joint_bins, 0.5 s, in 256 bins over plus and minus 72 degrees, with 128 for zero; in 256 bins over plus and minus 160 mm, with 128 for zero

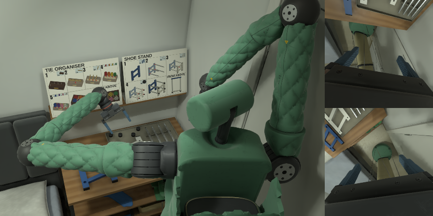R joints 166 -1 -147 139 -14 29 -135, 444 -15 581, 0 0 -100, 0 -100 0, 110. L joints 41 68 -49 106 112 -89 53, 620 394 354, -34 -55 -76, 45 -81 38, 110. Torso joints 933. Base. Camera -689 285 1579, 77 -7 -64, -3 -100 7

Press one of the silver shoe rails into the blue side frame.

128 128 128 128 128 128 128 255 146 109 95 114 127 132 132 255 129 128 128 128
